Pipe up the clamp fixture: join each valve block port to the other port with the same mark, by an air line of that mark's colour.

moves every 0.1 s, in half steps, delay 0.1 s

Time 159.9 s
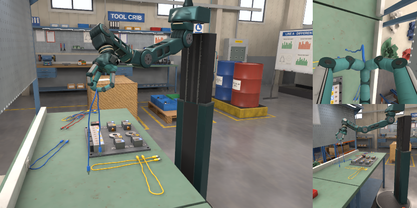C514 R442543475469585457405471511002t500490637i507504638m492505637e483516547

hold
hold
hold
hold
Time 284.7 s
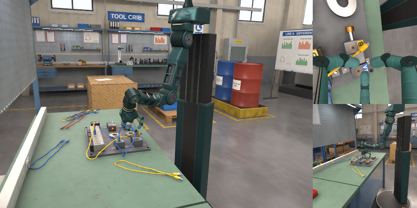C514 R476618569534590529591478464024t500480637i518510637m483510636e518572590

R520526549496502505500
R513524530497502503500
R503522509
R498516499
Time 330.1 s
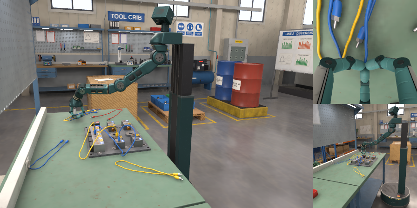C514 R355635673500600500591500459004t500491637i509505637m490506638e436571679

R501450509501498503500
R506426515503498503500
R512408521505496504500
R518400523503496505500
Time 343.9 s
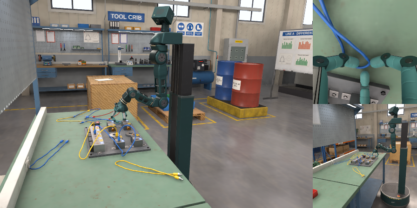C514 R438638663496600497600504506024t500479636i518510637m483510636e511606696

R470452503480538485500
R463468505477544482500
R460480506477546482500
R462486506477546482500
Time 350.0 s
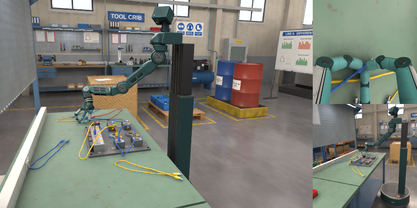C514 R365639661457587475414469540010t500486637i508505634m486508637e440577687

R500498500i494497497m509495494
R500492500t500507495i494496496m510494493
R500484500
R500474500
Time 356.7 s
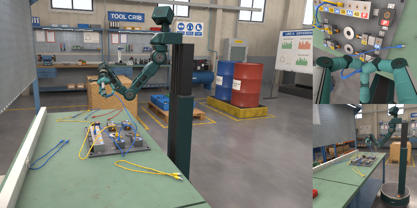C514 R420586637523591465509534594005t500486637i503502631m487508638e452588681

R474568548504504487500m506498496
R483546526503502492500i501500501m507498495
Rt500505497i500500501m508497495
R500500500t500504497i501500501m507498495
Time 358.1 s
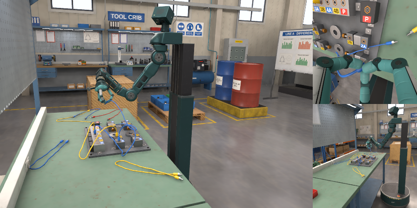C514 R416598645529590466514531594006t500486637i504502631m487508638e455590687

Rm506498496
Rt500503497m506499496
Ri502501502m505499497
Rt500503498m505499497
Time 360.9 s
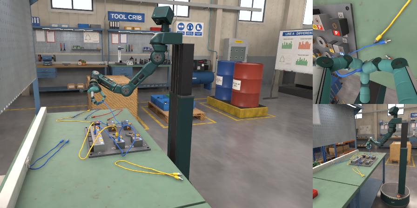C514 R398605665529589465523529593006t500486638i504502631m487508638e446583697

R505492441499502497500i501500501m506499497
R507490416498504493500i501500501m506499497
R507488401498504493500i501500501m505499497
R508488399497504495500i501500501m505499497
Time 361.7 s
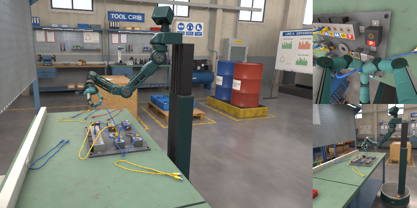C514 R402601630533587463528528592006t500486638i504502631m487508638e446583680

R516496400497504497500i500499501m506499497
R518498401499504497500i500499501m506499497
R518506401499504497500i500499500m506499496
R520516401497504497500i500499500m507498496
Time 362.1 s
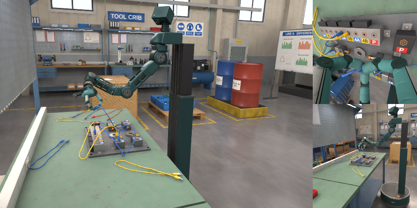C514 R406600608534586461531528591006t500486638i503502631m487508638e448581669

R517536415497506495500m507499496
R513562435499508496500i501500500m506499496
R507572458501508498500i501500500m506499496
R503564484500506500500i501500501m506499496
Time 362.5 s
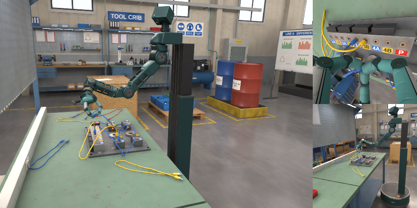C514 R410608590536584460536528589006t500486638i503502631m487508638e451580661

R500542500500504500500t500505497i500499501m507499496
R501518504t500504497i500499501m507499496
Ri501500501m506499497
Rm505499497
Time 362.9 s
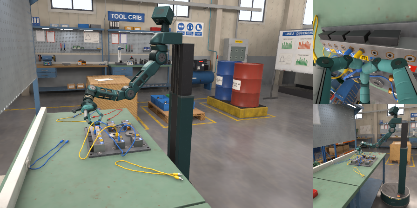C514 R410617588535584459538527588005t500486638i503502631m487508637e453581661

Ri502500502m505499497
Ri502500502m505499497
R501510496494500498500i501500502m505499497
R505524491488500498500m505499497
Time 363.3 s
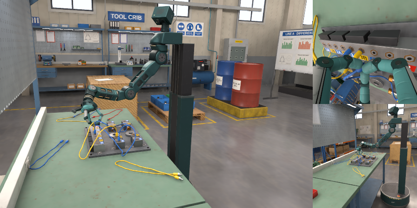C514 R410617588535584459538527588006t500486637i503502631m487508638e453582661

R507528492488502498500i501500501m505499497
R506520496t500503498i501500501m505499497
R501512498i501500501m505499497
R500508500i501500501m505499497
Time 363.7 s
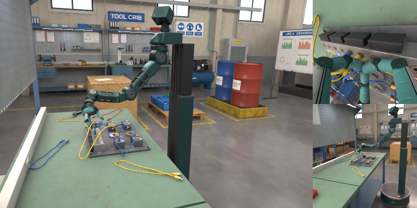C514 R411622586536581453540533586006t500486638i503502631m487508638e454583662

Ri502500502m505499497
R500502500i502500502m505499497
R500502500i502500502m505499497
Ri502500502m505499497
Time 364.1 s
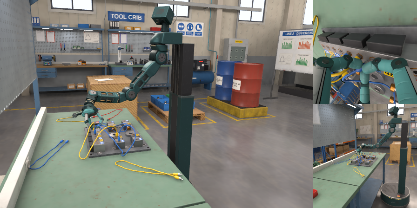C514 R411623586536581453540533586006t500486638i503502631m487508638e454583662

Ri502500502m505499497
Ri502500502m505499497
R497500501501498503500i502500502m505499497
R497500503503500503500i502500502m505499497
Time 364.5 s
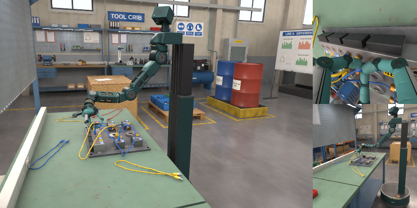C514 R411623586536581453540533586006t500486638i503502631m487508638e454583662

R494498506507500504500i501500502m505499497
R493498508508500507500i501500501m505499497
R493498508508500507500i501500501m505499497
R496500507508500507500i501500500m505499497
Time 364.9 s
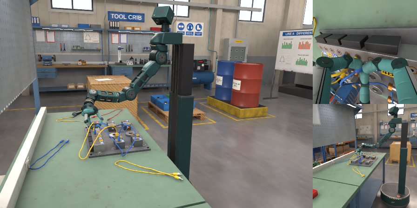C514 R410623587533584457538531587006t500486638i504502632m487508638e454583662

R494500506510500508500i502500501m504499498
R494500506510502508500i503502503m504499498
R494502506510502508500i502501502m505498497
R496502507508500507500i502501502m504499497
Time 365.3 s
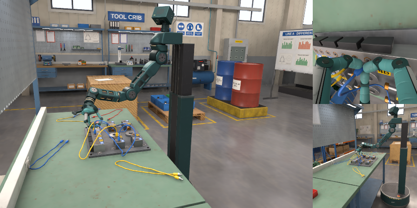C514 R409623589528588462537527589007t500486638i505503633m487508638e455583661

R496504505503500509500i500500501m505498496
R499506504496500511500m505498497
R502506501499500502500t500504497i499499499m507498496
R499506497511500487500t500505497i498499498m508497496
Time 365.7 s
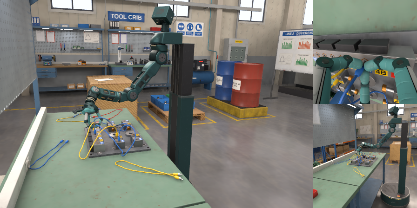C514 R408623590521591464535527590009t500486637i507504635m486508637e457585662

Rt500506496i497498497m509497495
R497506501499500502500i498499498m509497495
R501506504493500508500i498499499m510496495
R501504503497500503500t500507496i498499499m511496494
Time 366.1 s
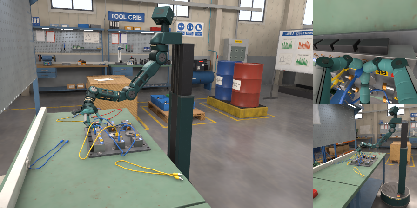C514 R408624589525591467536522591007t500486637i504502632m486508637e455583660

Rt500507495i497499498m512495492
Rm511496492
Rt500505497i501500501m508497495
Rm508497495
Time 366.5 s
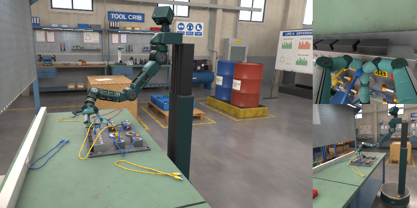C514 R408624590524591466536524590006t500486637i504502632m487508638e456584661

Rm508497495
R500504500499500504500t500503498i502501502m505498497
R502508501493500508500i503502501m504499497
R502510501497500501500m505499497
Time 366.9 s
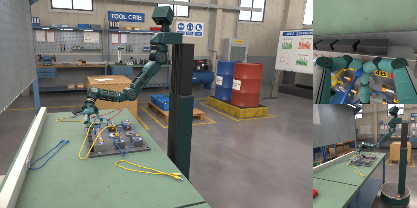C514 R408624590523591466536525590007t500486637i505503634m487508638e456584661

R498512499509500490500i500500499m506498497
R499512497t500505497i499499500m509497495
R502514501497500503500t500508495i497498499m511496493
R503514503494500506500t500509494i496498498m513495491
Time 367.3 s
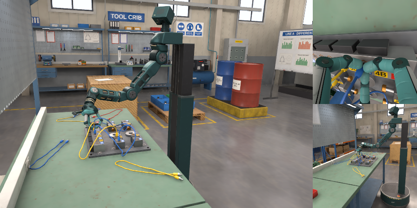C514 R408625589525591467536522590007t500486637i505503632m486508637e455583660

R501514503500500500500m514494491
R502510501m514494491
R500506500m513494491
R500504500i498499499m513494491
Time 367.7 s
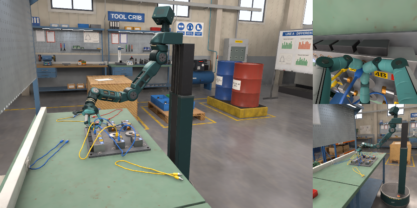C514 R408625589522591466535525590006t500486637i504502632m486508637e456584661

R500504500501500498500m512495491
Rt500508495i499499500m512495492
Rm512495492
R498500499500500500500t500507495i500500501m511495493
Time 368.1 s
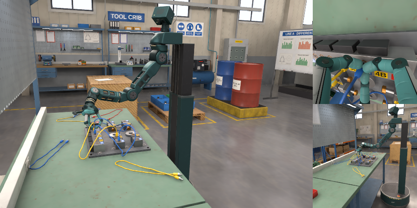C514 R408625589523591466536525590006t500486637i504502632m486508637e456584661

Rm511495492
Rm511495492
Rm511495492
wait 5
Rt500505497m508496495
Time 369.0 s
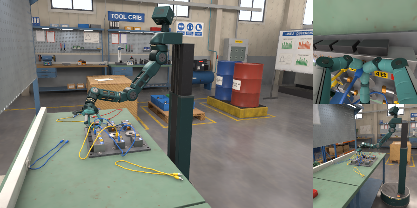C514 R408625589523591466536524590006t500486637i504502633m486508638e456584661

Rt500501499m502499499
Rt500499500i501500500m499500500
Rt500498500i502501500m499501500
Rt500497500m498501500
Rt500497500i503502500m498501500
Rm498501500
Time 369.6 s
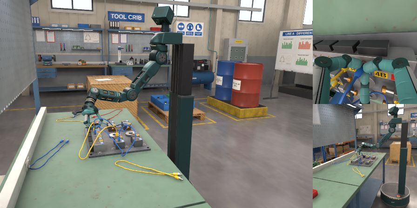C514 R408625589523591466536525590010t500484637i505503632m485509638e456584661

Ri503502501
R502500501504500501500m501500500
R503498499516500509500i503502502
R504494495526502517500
R504492493529502520500t500501500i504502502
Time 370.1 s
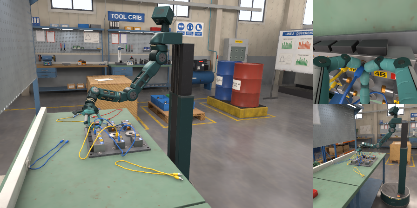C514 R408625590520594471535521591014t500482637i508504633m484509638e457584659

R506492494531500521500i504502502m501499499
R506492494531500521500i504502502
R504492495526500517500t500501499
R503496499516500509500i502501501
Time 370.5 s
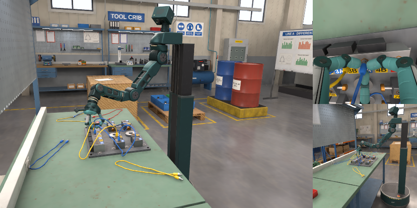C514 R409623589504600493534505594015t500483637i512507635m485509637e460582653

hold
Ri501501501
hold
Rt500504500i497498501m504498500
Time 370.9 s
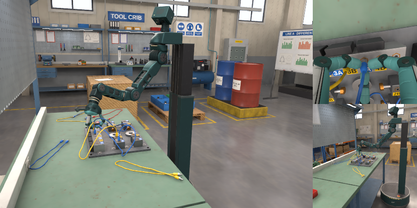C514 R409623589500600500534500594016t500484636i514508636m485508637e461581650

Rt500505500i496498500m505497499
Ri496498500m505497500
Rt500498500i495497500m500500499
Rt500501499i498499499m503498498
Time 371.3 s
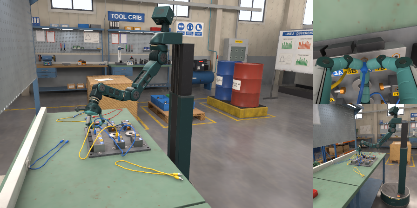C514 R409623589500600500534500594010t500487637i511506637m488507637e461581650

Rt500510493i489494490m513493489
Rt500516489i483490483m520489483
Rt500514490
Ri484491485
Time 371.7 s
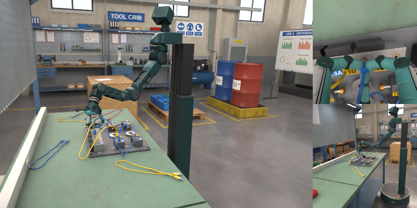C514 R409623589500600500534500594008t500487636i509505636m489506636e461581650

Rm518489484
R500500500
R500506500
R502514501501500498500
R502520501503500497500t500515489i482490483m520488482
R501526503t500517487i480488480m522487479
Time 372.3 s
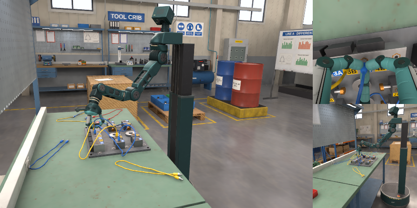C514 R409623589500600499534500594008t500488636i509505636m489507636e461581650

R503530503503500497500t500518486i478487478m524486477
R503532503503500497500t500518485i478487477m524486476
R505534504504500495500
R507538504
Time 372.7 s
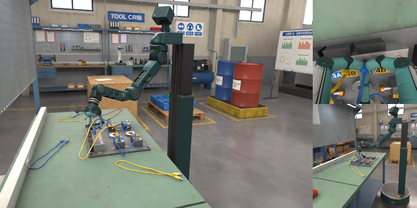C514 R409625589501600500534500594008t500488635i509505635m489507636e460581650

hold
R505534504505500497500
R503518503503500499500
R502506501500500500500
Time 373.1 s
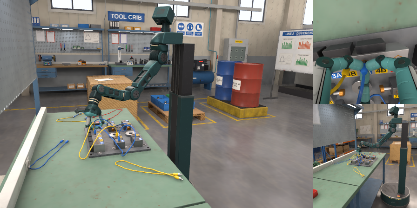C514 R409625589501600500534499594008t500488635i510505635m488507635e460580650

R502506501
R502506501
hold
hold
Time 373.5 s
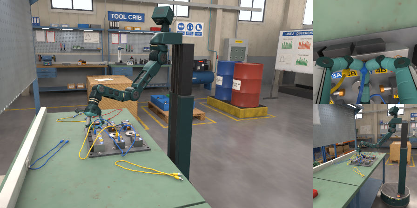C514 R409625589501600500534500594008t500488635i509505635m489507636e461581650

R500500500500500500500
hold
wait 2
Rt500514489i482490483m519489483
Rt500505497i493496495m508496495
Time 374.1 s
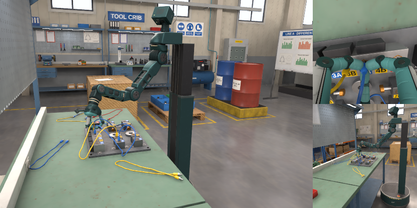C514 R409625589501600500534500594008t500488635i509505635m489507636e461581650

Rt500499500i500500501m500500501
Rt500498500i501501500m499501500
Rt500498500i502501500m498501500
Rt500498499i502501499
Rt500498500m499501500
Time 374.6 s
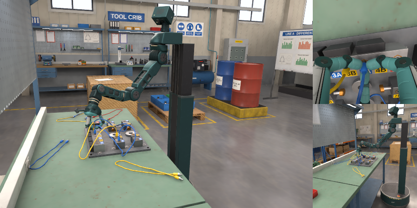C514 R409625589501600500534500594012t500485636i511506636m487507636e461581650

Rt500499500
R500496500
R500472500i502501501
R502442501500502500500t500500501
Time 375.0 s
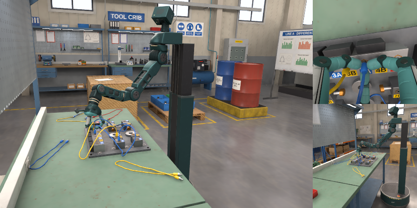C514 R409624589501600500534500594014t500484635i512507635m486508636e461581650

R499412504499508502500
R494396511499512502500
R477402537500514500500
R458424568500518500500
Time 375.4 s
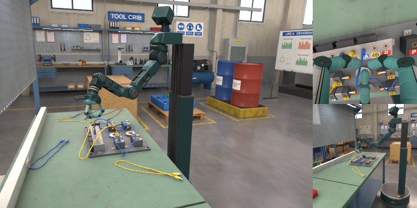C514 R408604591500600499539501592015t500484636i513508636m486508636e458578648

R447454590499522502500
R442476599499522502500
R439492602500522500500
R439500602501522503500
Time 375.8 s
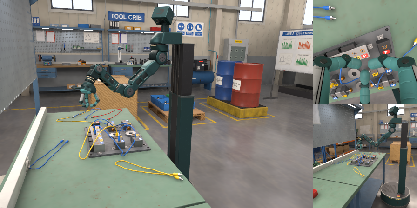C514 R396595610498600498554503584015t500484636i513508636m486508636e451577655

R439502602501522503500
R440500600499522504500
R439500602499524504500
R439502602499524504500
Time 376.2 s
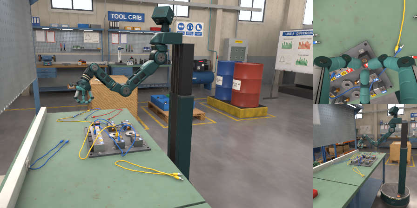C514 R382595633496600498567504574015t500484636i513508636m486508636e446577666

R439502602499524504500
R440506600501522504500
R440520598501522504500
R447536592499524504500
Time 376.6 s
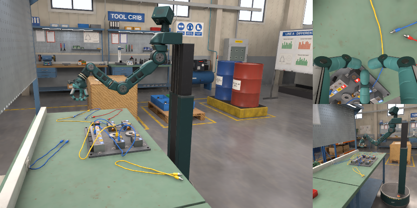C514 R368597655493600498579506561015t500484636i513508636m486508636e440576677

R460566569499524504500
R475592544499522504500
R489588520499518504500
R499566502499512504500
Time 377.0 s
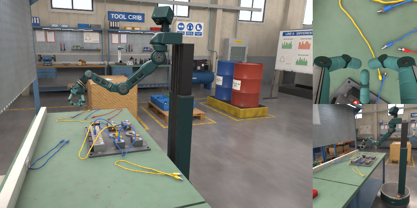C514 R360612669491600498588509546015t500484636i513508636m486508636e441578685

R502536494
R501512496
hold
hold
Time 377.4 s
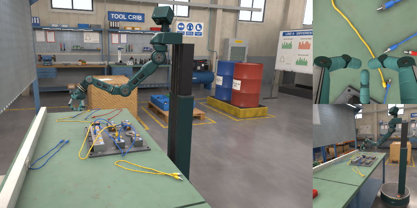C514 R360619668490599498590510543015t500484636i513508636m486508636e444581685

hold
R501510498e501512498
R501526498e501528498
R502540501e501540498
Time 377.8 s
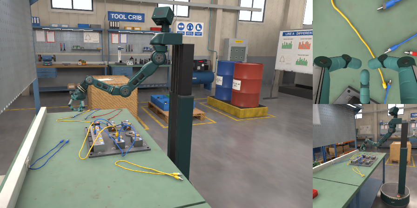C514 R360621668490599498590510543015t500484636i513508636m486508636e444582685

R499546502e502542501
R499544502e500542500
R500532500e498538499
R501516498e499522497
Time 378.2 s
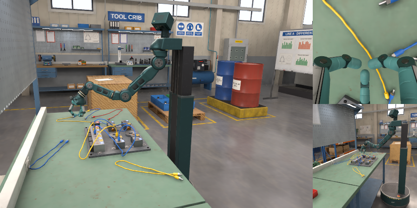C514 R360630668490599498590510543015t500484636i513508636m486508636e445591685

hold
R500498500
hold
hold
R494526506502494501500
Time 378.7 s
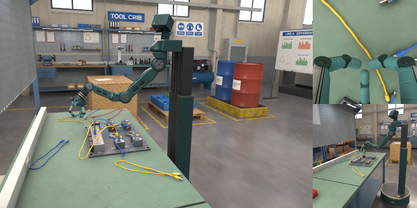C514 R360631668490599498590510543015t500484636i513508636m486508636e444594685

R490548511504488501500
R493544508502490501500
R497528503
R499516502
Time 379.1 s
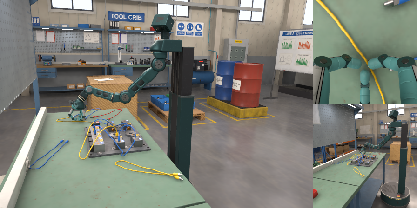C514 R358638669490599499587510548015t500484636i513508636m486508636e444594686

R500510500
hold
hold
Rt500503500i498499500m501499501
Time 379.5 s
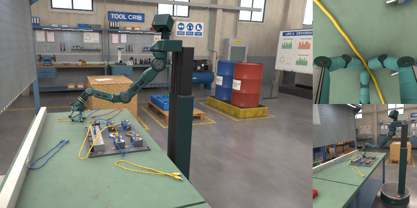C514 R358641670490599498587510548015t500484636i513508636m487508635e444594686

Rt500505500i496498500m503498501
Rt500505500
Rt500505500i496498500m503498501
Rt500505500i496498500m504498501
Rt500505500i496498500
